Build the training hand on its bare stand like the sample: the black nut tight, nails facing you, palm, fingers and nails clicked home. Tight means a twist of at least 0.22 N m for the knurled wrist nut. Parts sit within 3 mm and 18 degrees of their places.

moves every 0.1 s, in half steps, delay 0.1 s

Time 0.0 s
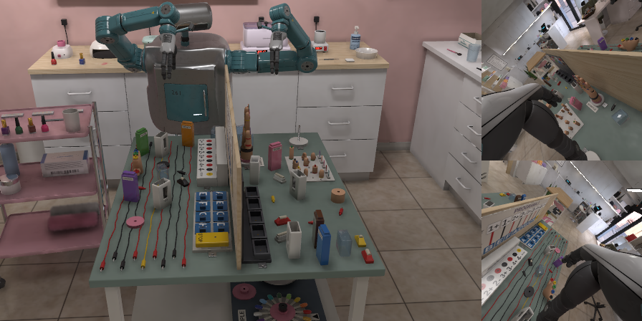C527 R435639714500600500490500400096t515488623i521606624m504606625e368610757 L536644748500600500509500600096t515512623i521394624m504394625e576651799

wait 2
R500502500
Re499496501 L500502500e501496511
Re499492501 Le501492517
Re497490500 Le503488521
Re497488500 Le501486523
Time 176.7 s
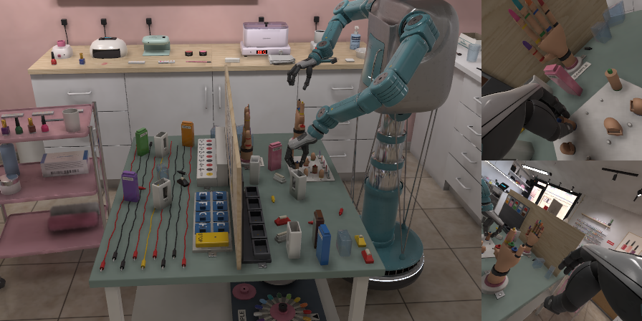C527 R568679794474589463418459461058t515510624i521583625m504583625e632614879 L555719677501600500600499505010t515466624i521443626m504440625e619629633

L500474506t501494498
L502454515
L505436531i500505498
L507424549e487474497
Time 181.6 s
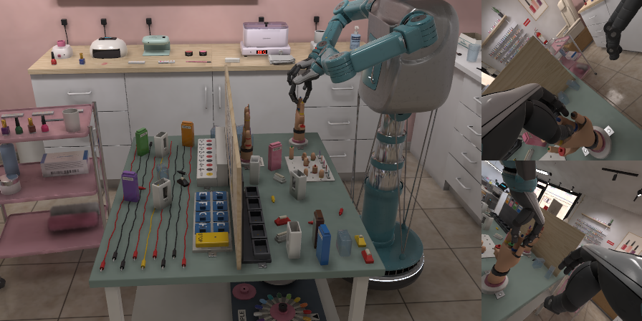C527 R568679794474589463418459461058t515510624i521583625m504583625e632614879 L565681752499600497600501505020t515470624i522436625m503435625e589626681

hold
Lm501500500
L500498500i499500500
L501490499503500500500t500501500
L501482499505500497500
L500478500
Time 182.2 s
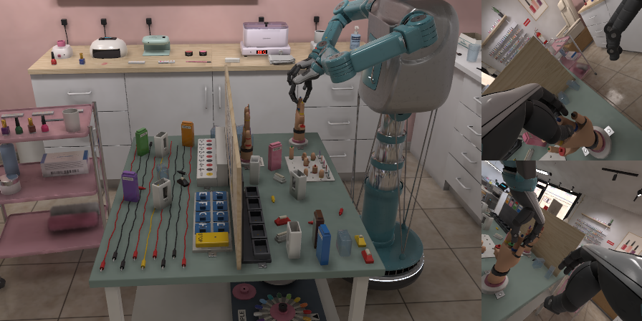C527 R568679794474589463418459461058t515510624i521583625m504583625e632614879 L565681752499600498600501505020t515470624i521436625m504435625e589626681

L500478500
L501484501
hold
hold
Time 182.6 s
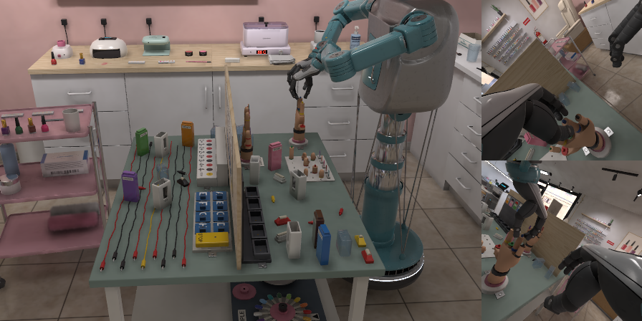C527 R568679794474589463418459461058t515510624i521583625m504583625e632614879 L566676752500600500600500505021t515471624i521436625m504435625e589624680

hold
Lt500496500i500505500m500504500
hold
Lt500496500i500506500m500504500
Lt500496500i500506500m500505500
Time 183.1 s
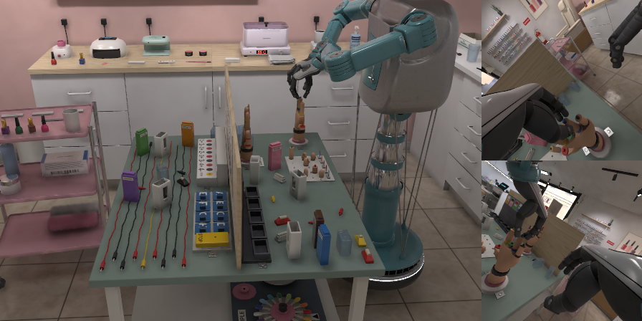C527 R568679794474589463418459461058t515510624i521583625m504583625e632614879 L566676752500600499600500505015t515468624i521439626m504438625e589624680

Lt500496500i500506500
Lt500496500i500506500m500504500
Lt500496500i500505499m500498500
Lt500499500m500499500
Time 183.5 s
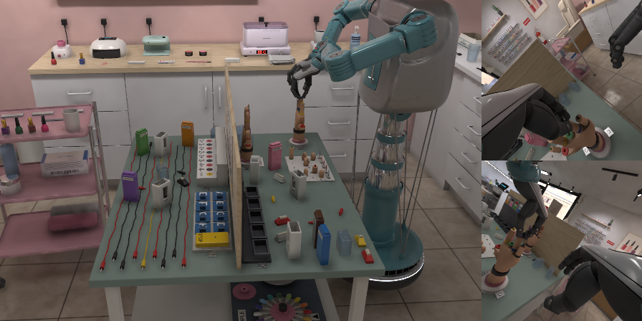C527 R568679794474589463418459461058t515510624i521583625m504583625e632614879 L566676752500600499600500505005t515464624i521446626m504443625e589624680

Lt500495498i500504498m500502499
hold
L500502500i500503499
L500506500t500495498i500503499m500503499
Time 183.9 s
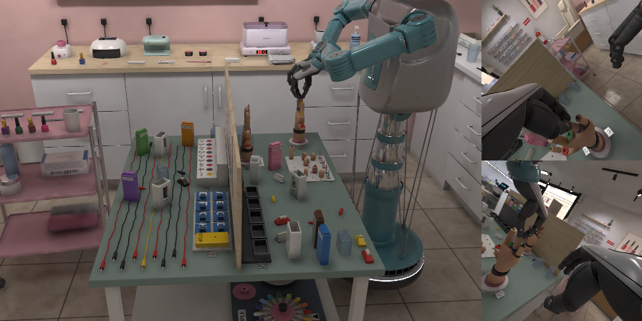C527 R568679794474589463418459461058t515510624i521583625m504583625e632614879 L566676752500600499600500505001t515462624i521450624m504442625e589624680

L500510500t501494498i500504499
L501514499t500495499i500502499
L503518497t500496499
L504522496m500502500
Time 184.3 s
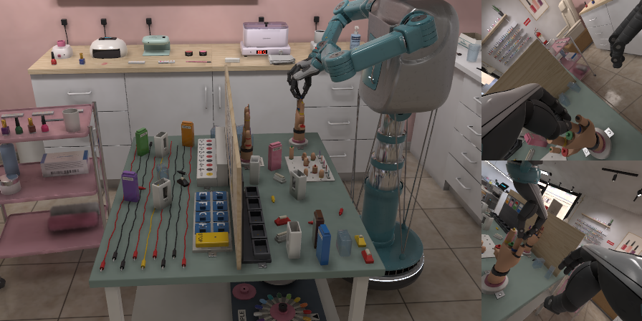C527 R568679794474589463418459461058t515510624i521583625m504583625e632614879 L565677752499600500600501505000t515462623i521451624m504442624e589624680

L505524497
L507528495
hold
L507528495
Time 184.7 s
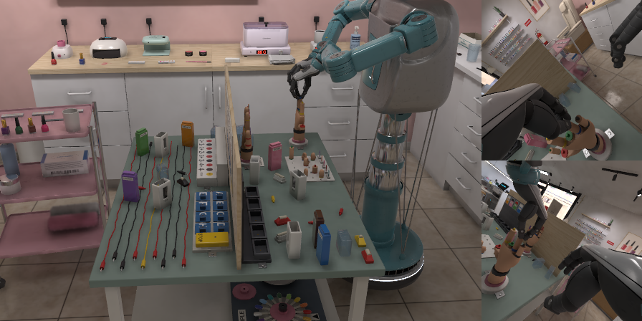C527 R568679794474589463418459461058t515510624i521583625m504583625e632614879 L565677752499600500600501505000t515460623i521450624m504441625e589625680

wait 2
L505518497t500499500i499501500m500503500
L504508498t500504501i500494501m500498501e499496501
L504506498t500511501i501486501m500493500
L504504498t500514501i500483500m500491500
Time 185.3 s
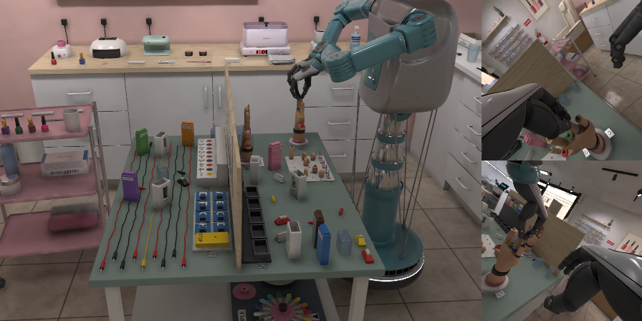C527 R568679794474589463418459461058t515510624i521583625m504583625e632615879 L565677752499600500600501505001t515460623i521449625m504441625e589624680

L501486499t499512501i500485500m500492501
L497466495t500506500i499493500
L491452474t500502500i500498500m500499500
L487452448i500501500
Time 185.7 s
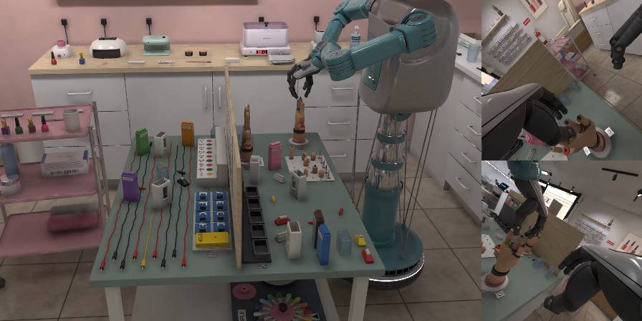C527 R568679794474589463418459461058t515510624i521583625m504583625e632614879 L565674752500600499600500505028t515474624i521431625m504432626e588623679

L479474421e509474423
L476508404e522484405
L476544404
L480570413500500497500
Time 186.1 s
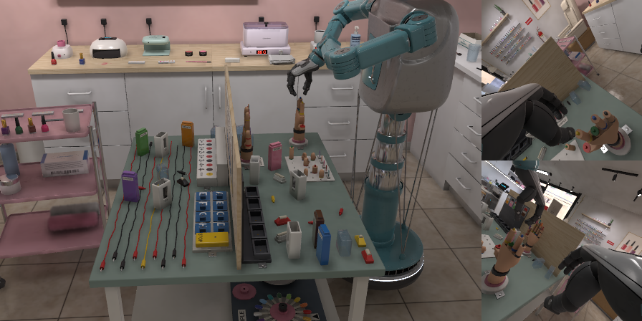C527 R568679794474589463418459461058t515510624i521583625m504583625e632614879 L561669737500600500600500505028t515475624i521432625m504432625e590618665

L485586426
L486594434
L486598437e535526464
L486596437
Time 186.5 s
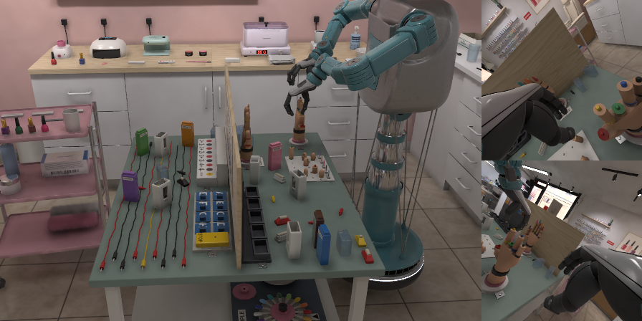C527 R568679794474589463418459461058t515510624i521583625m504583625e632614879 L558686721501600500600499505028t515475624i521432625m504432625e599624651

L488588441500500500500
L490576448
L492558461
L493542472500500500500
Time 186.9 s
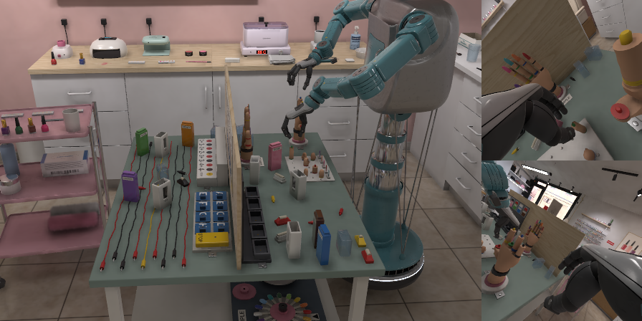C527 R568679794474589463418459461058t515510624i521583625m504583625e632614879 L555704709502600499600498505028t515475624i521432625m504432625e605629646

L496524486
hold
hold
hold
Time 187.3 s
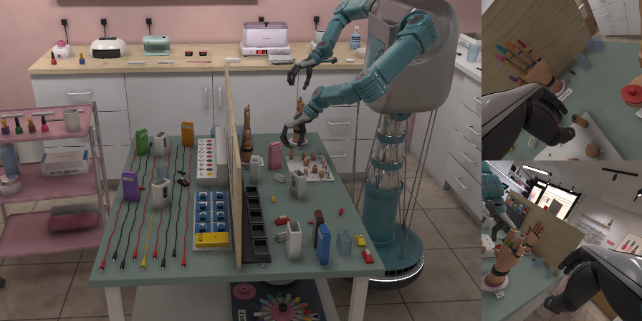C527 R568679794474589463418459461058t515510624i521583625m504583625e632614879 L554710705502600499600498505028t515475624i521432625m504432625e607631645

L498506514
L494516524500500503500
L497528521e493516523
L498536509500500503500e497516519
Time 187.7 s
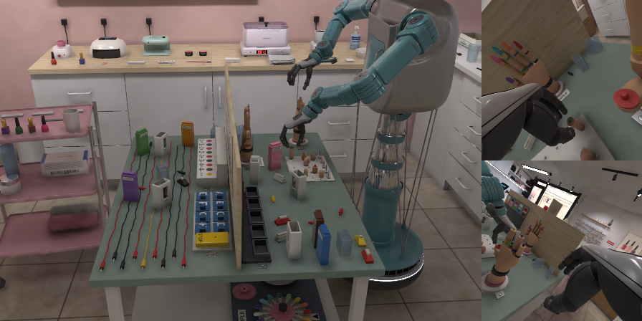C527 R568679794474589463418459461058t515510624i521583625m504583625e632614879 L554712708501600499600499505028t515475624i521432625m504432625e606632648

L499532501
L499524501
L501512501
L500504500
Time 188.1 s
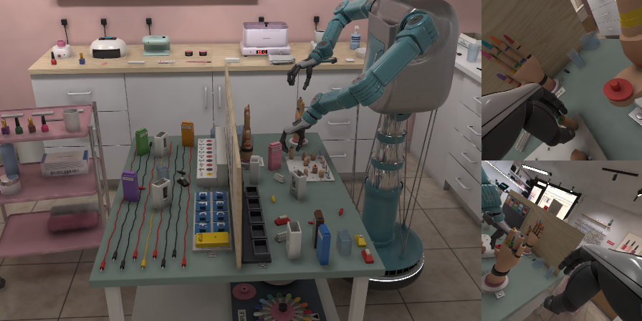C527 R568679794474589463418459461058t515510624i521583625m504583625e632614879 L554718709500600500600500505028t515475624i521432625m504432625e606635651

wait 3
Lt500498500i500501500m500502500
Lt500496500i500504500m500505500
Lt500496500
Lt500496500i500504500m500505500
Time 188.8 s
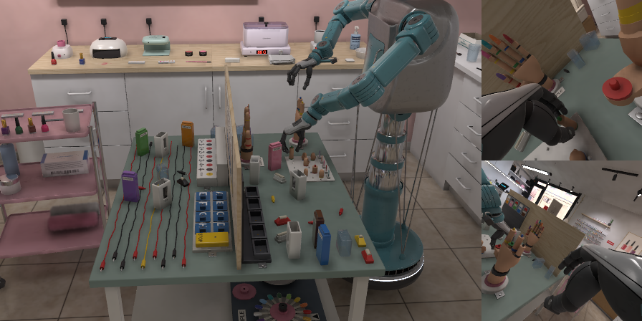C527 R568679794474589463418459461058t515510624i521583625m504583625e632614879 L554718709500600500600500505025t515473624i521433625m504434625e606635651

Lt500496500i500504500m500505500
Li500504500m500505500
Lt500497500i500504500m500505500
Lt500501500i500504500m501500500
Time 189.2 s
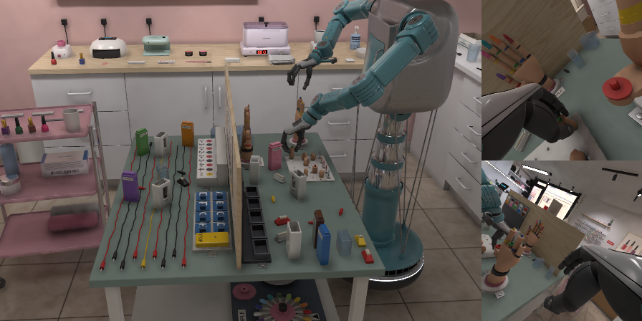C527 R568679794474589463418459461058t515510624i521583625m504583625e632614879 L553718709500600500600500505015t515469624i521438625m504440625e606635651

Li500504500m500499500
Lt500496499i500501500m500502499
Lt500491498i500502499m500504499
Lt500492498i500501499
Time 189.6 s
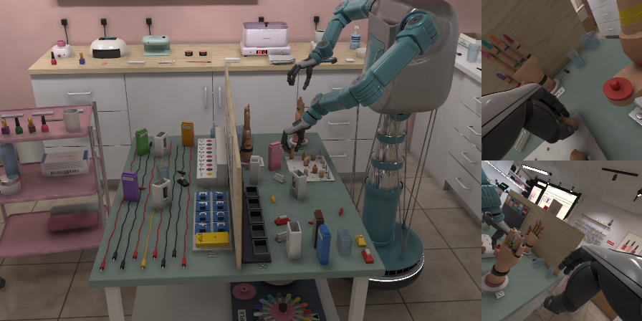C527 R568679794474589463418459461058t515510624i521583625m504583625e632614879 L553718709500600500600500505014t515470624i521441626m504440625e606635651

L500498500i499503499
L500482500
L500464500
L500442500i500504498
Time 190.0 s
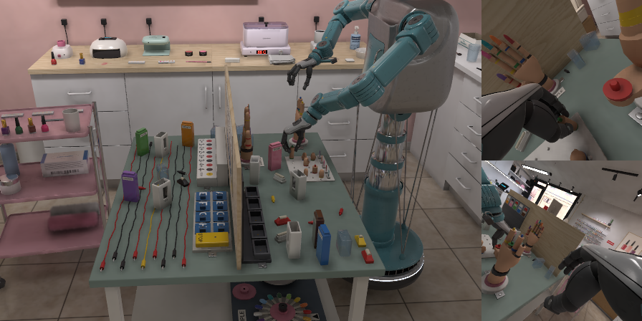C527 R568679794474589463418459461058t515510624i521583625m504583625e632614879 L554717709500600500600500505012t516467624i521440625m504441626e606635650

L500424500m500504498e491460476
L500404500e488450474
L500394503t500493498e489446477
L504392511t500492498e486450485
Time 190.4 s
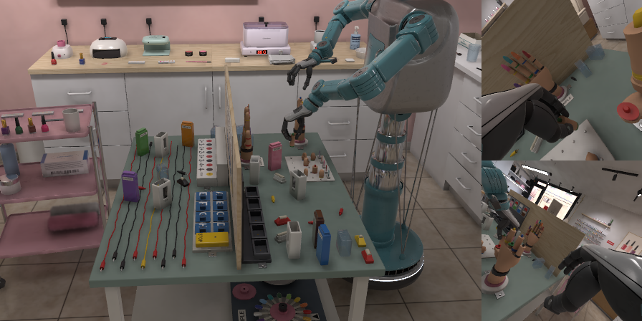C527 R568679794474589463418459461058t515510624i521583625m504583625e632615879 L554702709500600500600500505012t516468624i521441625m504441625e605627646

L509394526t500491498i500504499e481456497
L516406549t500490498i500505499e471466520
L520416568m500504498e461474541
L525430583e456484559
